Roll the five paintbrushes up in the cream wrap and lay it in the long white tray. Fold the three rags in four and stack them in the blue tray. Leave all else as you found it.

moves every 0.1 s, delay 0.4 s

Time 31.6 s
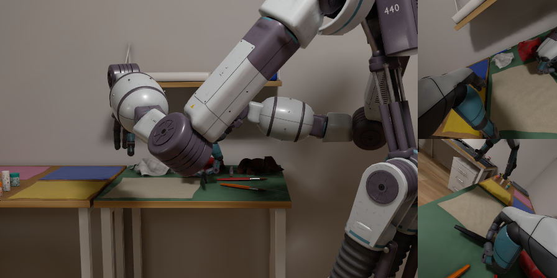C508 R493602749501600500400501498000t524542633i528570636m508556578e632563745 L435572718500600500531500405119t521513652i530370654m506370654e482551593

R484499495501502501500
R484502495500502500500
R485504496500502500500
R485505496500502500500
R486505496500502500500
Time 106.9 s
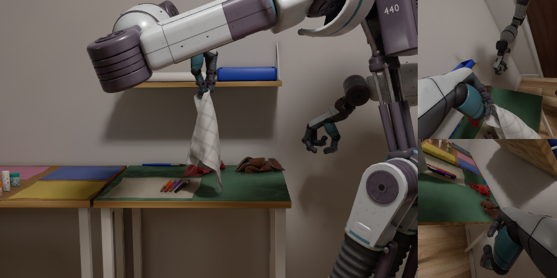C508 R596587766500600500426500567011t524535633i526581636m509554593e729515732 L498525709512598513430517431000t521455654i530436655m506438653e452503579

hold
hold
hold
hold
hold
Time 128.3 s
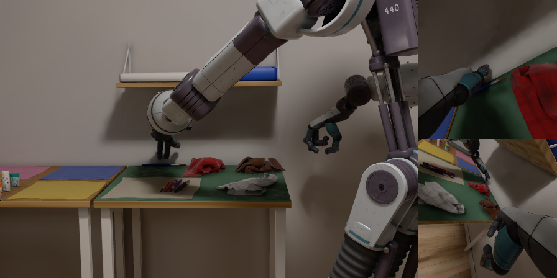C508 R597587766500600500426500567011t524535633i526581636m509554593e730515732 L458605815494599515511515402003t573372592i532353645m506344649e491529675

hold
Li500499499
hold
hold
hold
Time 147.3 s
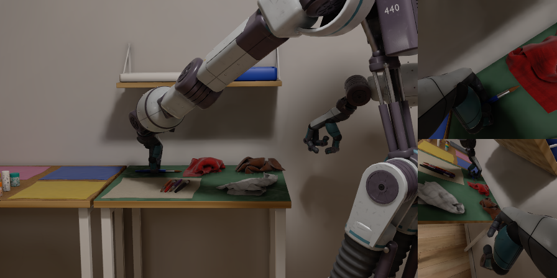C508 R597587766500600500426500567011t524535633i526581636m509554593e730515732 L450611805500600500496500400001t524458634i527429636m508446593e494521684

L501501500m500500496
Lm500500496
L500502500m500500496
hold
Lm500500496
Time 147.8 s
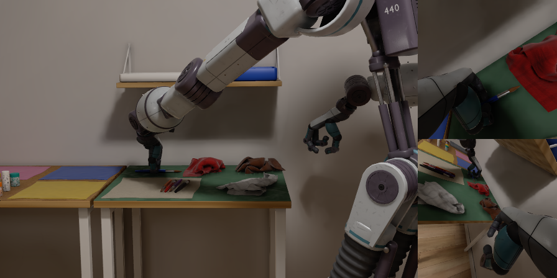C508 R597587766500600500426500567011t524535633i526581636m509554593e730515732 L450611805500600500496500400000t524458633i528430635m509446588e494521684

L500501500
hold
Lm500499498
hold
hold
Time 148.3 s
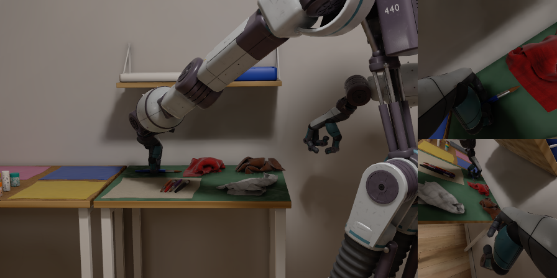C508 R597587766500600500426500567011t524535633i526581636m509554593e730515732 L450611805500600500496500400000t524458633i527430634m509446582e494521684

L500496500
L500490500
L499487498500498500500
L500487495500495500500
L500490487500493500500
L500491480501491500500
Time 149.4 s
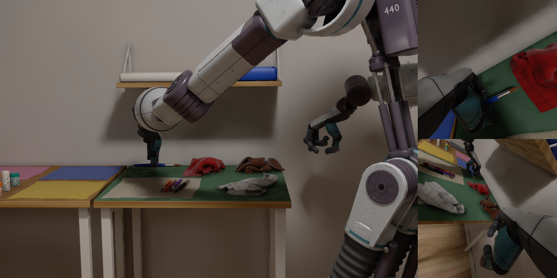C508 R597587766499600500426500567011t524535633i526581636m509554593e730515732 L450604799499600500509500400000t524458633i527429635m509445579e486529669

L499497475500490500500e494509472
L500497478499488500500
L501498479499487500500
L502499479500488500500
L502498479500488500500
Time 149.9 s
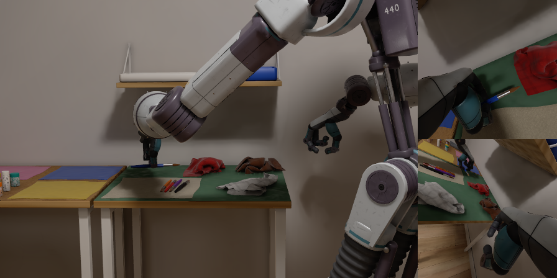C508 R597587766499600500426500567011t524535633i526581636m509554593e730515732 L449601782500600501527501404000t524458633i527429635m509445579e480539647

L503498480499487499500
L504499481499487500500
L504499481500488500500
L504499482500488500500
L504499482499487500500
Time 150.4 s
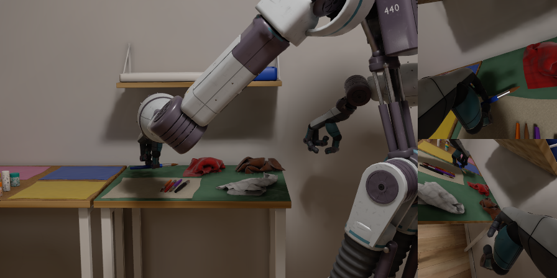C508 R597587766499600500426500567011t524535633i526581636m509554593e730515732 L450600771500600501549501413000t524458633i527429635m509445579e480545634

L504499483499487500500
L505500484499488500500e506507491
L505500485499488500500e505506493
L505501485499487500500
L505501485499487500500
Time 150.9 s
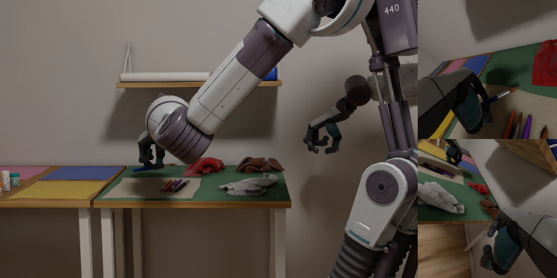C508 R597587766500600500426500567011t524535633i526581636m509554593e730515732 L451599760500600501569501428000t524458633i527429635m509445579e484551626

L505501486500487500500
L505502487500488500500
L506503487499488500500
L506503487499487500500
L506504488499487500500
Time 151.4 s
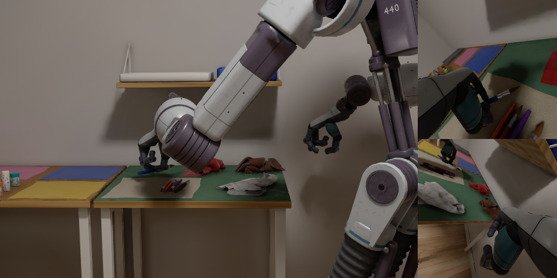C508 R597587766500600500426500567011t524535633i526581636m509554593e730515732 L454599752500600500584500446000t524458633i527429635m509445579e488555622

L507505488499488500500
L507504490499488500500
L507504491500488500500e508505502
L505504492500491501500
L503503494499494501500
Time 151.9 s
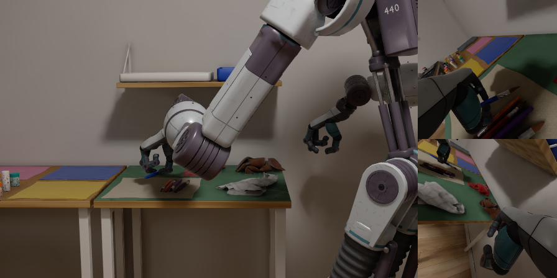C508 R597587766500600500426500567011t524535633i526581636m509554593e730515732 L457601744500600500595500468000t524458633i527429635m509445579e494560621

L502501498499497500500
hold
hold
L499503500500498500500
L499505500500497500500
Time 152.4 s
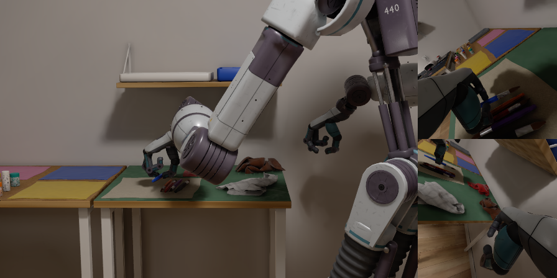C508 R597587766500600500426500567011t524535633i526581636m509554593e730515732 L460602740500600500599501485000t524458633i527429635m509445579e498563621

L499506500500497500500
L499505501500497500500
L499506500499497500500
L499506500499497500500
L499504500500498500500
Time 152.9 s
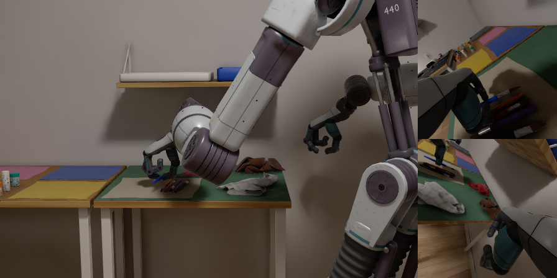C508 R597587766500600500426500567011t524535633i526581636m509554593e730515732 L459604740500600500599500488000t524458633i527429635m509445579e499563622

hold
hold
Lt501497499m500499500
Lt500499500i500501500m500499500
Lt500501500i500499500m500501500
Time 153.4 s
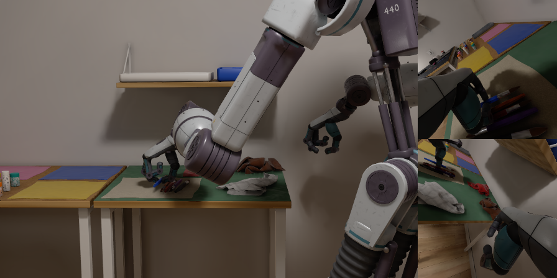C508 R597587766500600500426500567011t524535633i526581636m509554593e730515732 L459606740500600500600500492000t524458633i527429635m509445579e501564624

Lm500501500
Lt500501500i500499500
Lt500503500i499495500m500500505
Lt500507500i499492500m500500507
Li499492500m500502509
Lt500504500i499494500m500500508
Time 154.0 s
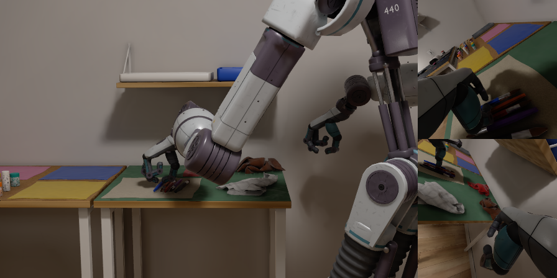C508 R597587766500600500426500567011t524535633i526581636m509554593e730515732 L459606740500600500600500492001t524458633i527429635m509445579e501564624

Lm500500506
Lm500499504
hold
hold
L500494500m500500501
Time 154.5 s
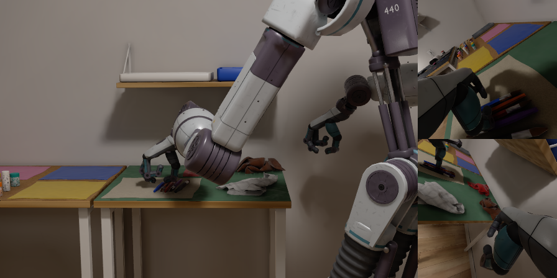C508 R597587766500600500426500567011t524535633i526581636m509554593e730515732 L459606740500600500600500492011t524465633i526419635m509446589e501564624

L500488500
L500483500
L502482498
L504482495500502500500
L507483492
L511484486500502499500e496499486
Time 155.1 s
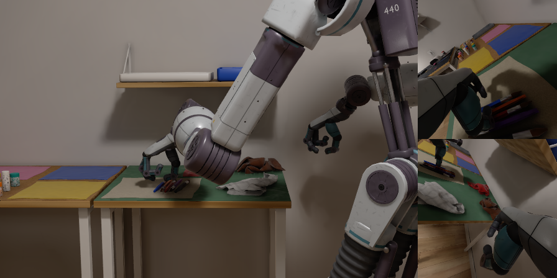C508 R597587766500600500426500568011t524535633i526581636m509554593e730515732 L459604740500600500600500492012t524465633i526418635m509446593e501563624

L515485482500503499500e497500482
L517489479e500503479
L518493478500502500500
L516494481500502500500
L512497485
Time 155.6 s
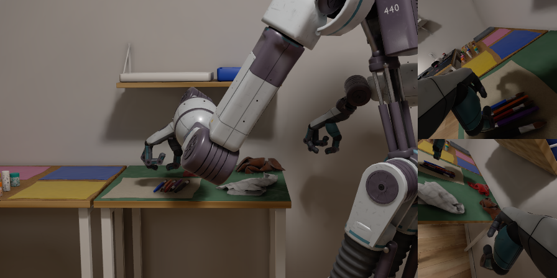C508 R597587766500600500426500568011t524535633i526581636m509554593e730515732 L462594736500600500599500490012t524465633i526418635m509446593e499563620

L506499492
hold
hold
hold
L501500500
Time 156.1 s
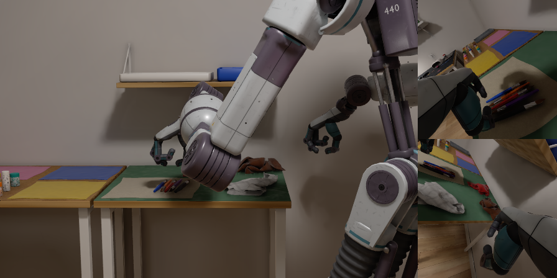C508 R597587766499600500426500567011t524535633i526581636m509554593e730515732 L470590726500600501599500486012t524465633i526418635m509446593e500565609

Lt501503505i499495507m500500505
Lt500516516i499480517m499494526
Lt501529520i500463519m497467552
Lt500541514i503463511m497437554
Lt500529506i506472502m498433535
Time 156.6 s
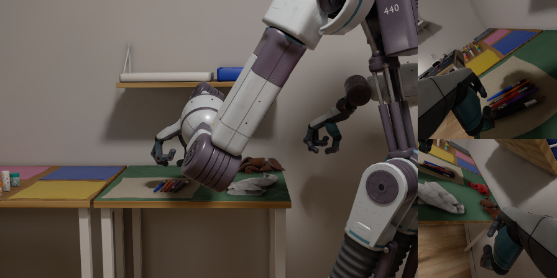C508 R597587766500600500426500567011t524535633i526581636m509554593e730515732 L471590725500600500599500486012t524465633i526418635m509446593e500565609

Lt497519499m501459510
Lt497509498m501479500
Lm500491500
Lm500493500
hold
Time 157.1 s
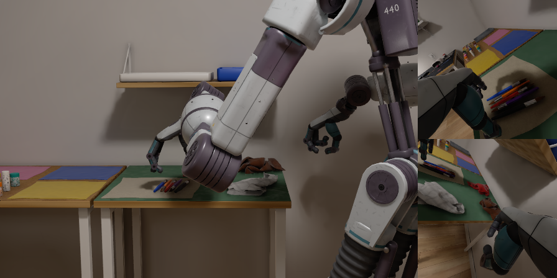C508 R597587766500600500426500567011t524535633i526581636m509554593e730515732 L471590725500600500599500486101t524505654i527375655m505392654e500565609

Rt501496506i499506507m500500506
Rt501486516i499522518m499506527
Rt500467520i501539518m497535552
Rt500462514i503540510m497562554
Rt499467504i505524501m498568533
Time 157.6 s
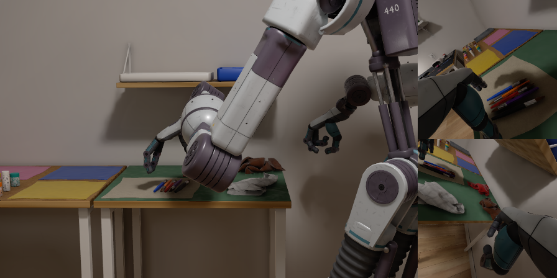C508 R597587766500600500426500568011t524535633i526581636m509554593e730515732 L471590725500600500599500486119t521514652i530372654m506370655e500565609

Rt497482499
Rt497491498i502504499m501522500
Rt498496499
hold
R499500499t500505501i500494501m500498500 Lt500494501i500502500m500502500
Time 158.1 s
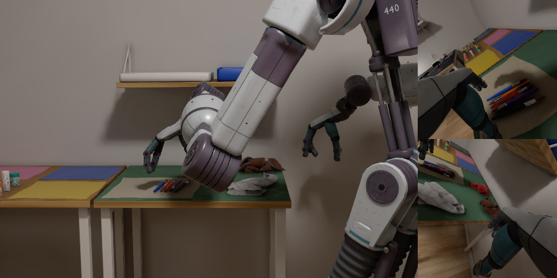C508 R597587766500600500426500567101t524496654i528626654m505609655e730515732 L471590725500600500599500486119t521514652i530372654m506369654e500565609

R495500497500499500500t500510501i500490501m500493500 L500501499500501500500t500490501i500505500m500506500
R489500493t500511501i500488501m500490500 L501501499t500488501i500508500m500509500
R483500489500498500500t500510500i500490500m500489500 L503501498500501500500t500488500i500506499m500511500
R478500487500497500500t500510500i500490500m500489500 L504502497500502500500t500489500m500511500
R476500486500496500500t500511500i500489500m500489500 L504502497500502500500t500489500i500505499m500511500
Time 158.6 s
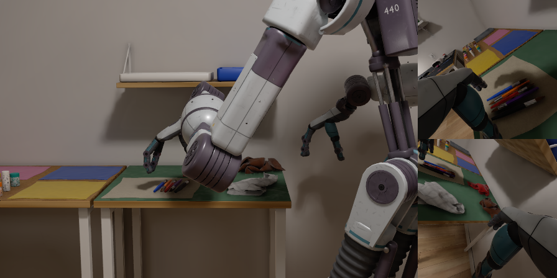C508 R597587766500600500426500567119t522488652i530628654m506630655e730515732 L471590725500600500599500486119t521513652i530373654m506370654e500565609

R475500485500496500500t500511500i500489500m500489500 L503502497500502500500t500489500i500507499m500511500
R474501486500497500500t500512500i500489500m500489500 L504502497500502500500t500489500i500510500m500511500
R474501487500497500500t500511500i500489500m500489500 L504503497500502499500t500488500i500511500m500511500
R474501488500496500500t500510500i500489500m500489500 L504503497500502499500t500490500i500511500m500511500
R474501489500496500500t500509500i500489500m500489500 L504502496500502500500t500491500i500511500m500511500
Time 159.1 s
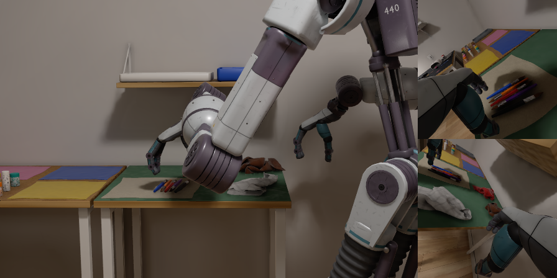C508 R588588760500600500423500564087t522505653i530610655m506614655e723524734 L472591724500600500599500483089t522494653i530385655m506385654e500565607

R474501490500497500500t500509500i500489500m500489500 L505502496500502500500t500492500i500511500m500512500
R474501491499497501500t500509500i500495500m500488500 L504502497500502500500t500492500i500511500m500512500
R473501493499496501500t500509500i500495500m500495500 L503502497500502500500t500492500i500511500m500511500
R473501495500496500500t500503500i500496500m500495500 L504502497500502500500t500497500i500505500m500505500e497498494
R474501496500497500500t500503500m500496500 L504502497500502500500t500498500i500505500m500504500
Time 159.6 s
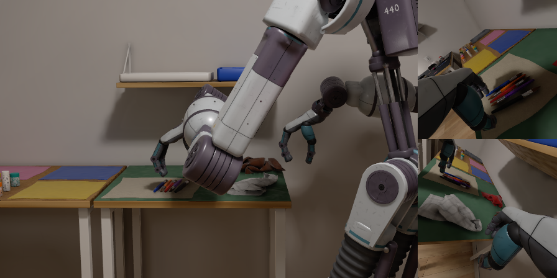C508 R573588754500600501419500559054t522521653i530593655m506597655e710538735 L474592722500600500598500479056t522478653i530401655m506402654e501565604

R473501497500497500500i500499500m500498500 L503502497500502500500t500497500i500503500
R473502497500496500500t500506499i500497499m500497499 L504502497500502500500t500498500
R473502498500496501500t500502500i501500500m500499500 L505502497500502500500t499500500
R473502498500496501500 L505502496500502500500t500499500i500501500
R472503498500496500500i500501500 L504503496500502500500
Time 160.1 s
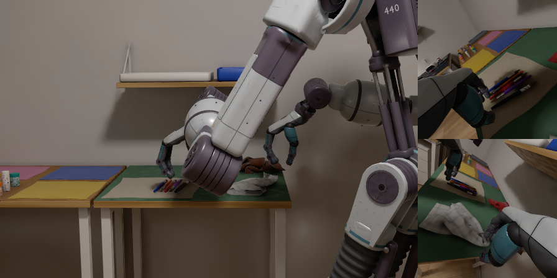C508 R558589750500600500415500553034t522530653i530584655m506585655e695549736 L476593720500600500597500476035t522470653i530414655m506415654e500565601

R472503499500496500500 L503502497500502500500
R472504499500497500500 L503502497500502499500
R472504500500497500500 L504502497500502499500
R472504499500496501500e474505505 L504502497500502500500
R473503499500496501500 L504502497500502500500
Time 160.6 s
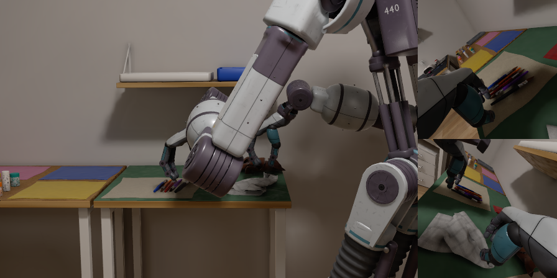C508 R543590749500600500412500547030t522533653i530583655m506583655e680557739 L479594718500600500596500472031t521468653i530417655m506417654e501565598

R475503499500497500500 L504502497500502500500
R480503500500498500500 L503502497500502500500
R486502500500498501500 L502501498
R493501500
hold
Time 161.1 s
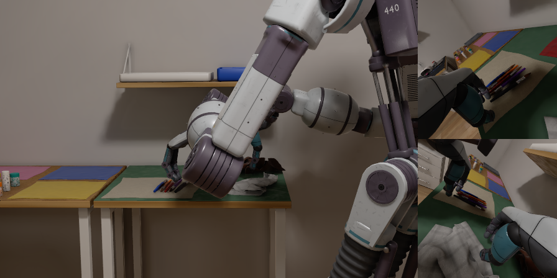C508 R528592749500600500409500541030t522532653i530583654m506583655e664561741 L481595717500600500595500468030t521468653i530417655m506417654e501565595

hold
hold
R497501505
R493503511500499500500 L500501500
R489505516 L500502501
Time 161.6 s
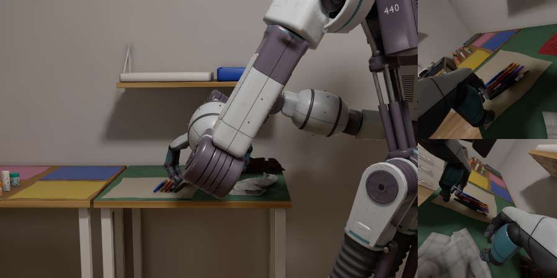C508 R521593749500600500408500538030t522532653i530583654m506583655e658562742 L482596716500600500594500467030t521468653i530417655m506417654e501565593

R486506518499498500500 L500503501
R483506519500498500500 L500503500
R481505517500498500500 L500503499
R480505513500498500500 L500503499500499500500
R479505510500498500500 L500503500
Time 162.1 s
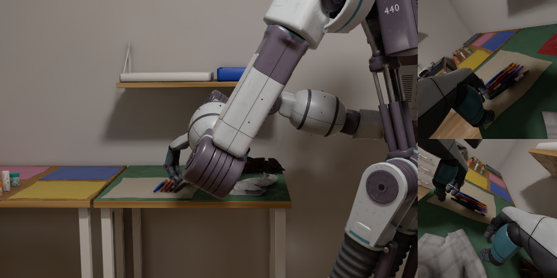C508 R519594753500600500407500537030t522532653i530583654m506583655e656561743 L482596716500600500594500467030t521468653i530417655m506417654e501565593

R478504508 L500503500
R477504506500499501500 L500503500
R476503504500498501500 L500502500
R475504503 L500502500
R474503504501499500500 L500502500501499500500
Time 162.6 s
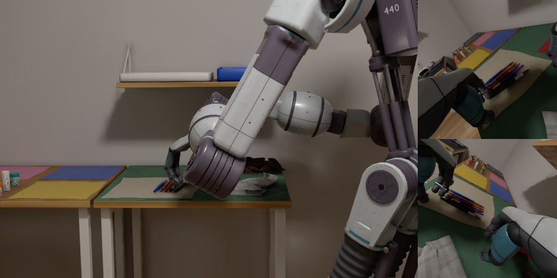C508 R508597762501600500406501533030t522532653i530583654m506583655e646560747 L482598716500600500595500467030t521468653i530417655m506417654e502565593

R475502502 L500503500
R480501501500499501500 L500502500
R486501501 L501502500
R493501501
hold
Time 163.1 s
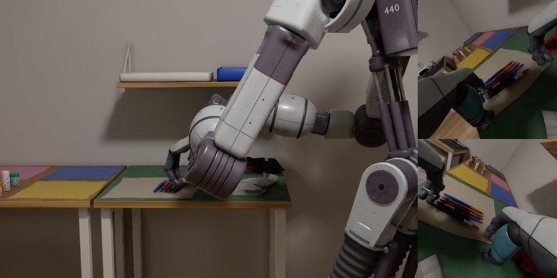C508 R495600765501600500405501531030t522532653i530583654m506583655e633561748 L482599716500600500595500468030t521468653i530417655m506417654e502565593

hold
hold
R500502499 L500503500
R499505498 L499506500
R499507498 L500507500
